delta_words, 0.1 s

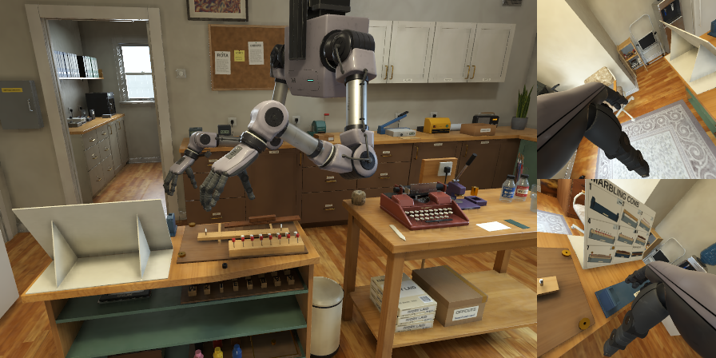R -366 449 1290, 0 100 0, -73 0 -68, 96, tips 15 -12 123, 26 105 124, 5 106 125, -16 106 122, -40 102 103. L -99 282 736, 0 100 0, 91 0 42, 96, tips 15 12 123, 26 -105 124, 5 -106 125, -16 -106 122, -40 -102 103. Base. Camera 1478, 0 30 95, 100 1 0

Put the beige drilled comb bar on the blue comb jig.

R right 0 tipaway 0t500500500i500500500m500500500r500500500 L right 0 tipaway 0 B468489565
